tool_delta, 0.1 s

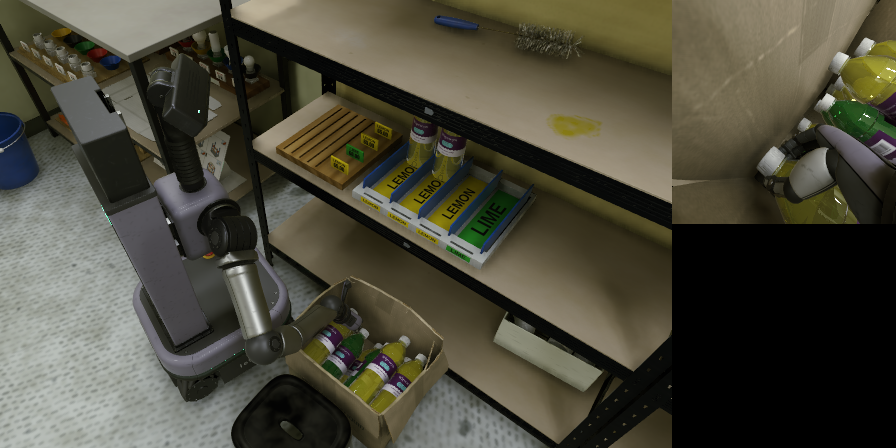R 46 1376 844, -11 76 64, 76 48 -44, 25, tips 11 21 104, 17 60 106, 3 57 105, -10 64 103. Base. Camera 1521, 0 74 67, 100 0 0

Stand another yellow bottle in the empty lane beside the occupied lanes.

R509496473496508498485t505528489i500479494m500491497r500495499 B500500500
